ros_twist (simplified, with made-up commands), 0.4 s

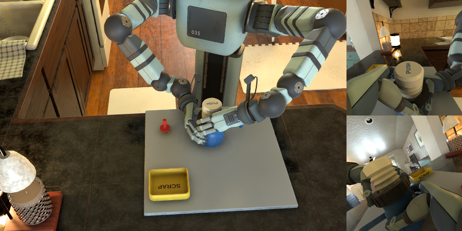R 498 176 965, 21 96 -17, 98 -21 2, 73, tips 12 -4 105, 17 82 105, 3 81 107, -10 82 104. L 504 177 1014, -44 -54 -72, -77 63 1, 76, tips 10 8 103, 19 -81 106, 2 -80 107, -11 -101 98. Base. Camera 1273 393 1799, -66 -29 -69, -38 93 -3

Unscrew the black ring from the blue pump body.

right_twist: {linear: {x: -0.002, y: -0.001, z: 0.001}, angular: {x: 0.00, y: 0.00, z: 0.00}}
right_gripper: {position: 0.058}
right_thumb: {thumb_x: 0.004, thumb_y: 0.002, thumb_z: 0.000}
right_index: {index_x: 0.000, index_y: 0.000, index_z: 0.000}
right_middle: {middle_x: 0.000, middle_y: 0.000, middle_z: 0.000}
right_ring: {ring_x: 0.000, ring_y: 0.000, ring_z: 0.000}
left_twist: {linear: {x: -0.003, y: 0.001, z: 0.000}, angular: {x: -0.01, y: 0.00, z: 1.89}}
left_gripper: {position: 0.061}
left_thumb: {thumb_x: 0.000, thumb_y: 0.000, thumb_z: 0.000}
left_index: {index_x: 0.000, index_y: 0.000, index_z: 0.000}
left_middle: {middle_x: 0.000, middle_y: 0.000, middle_z: 0.000}
left_ring: {ring_x: 0.000, ring_y: 0.000, ring_z: 0.000}
cmd_vel: {linear: {x: 0.000, y: 0.000}, angular: {z: 0.000}}
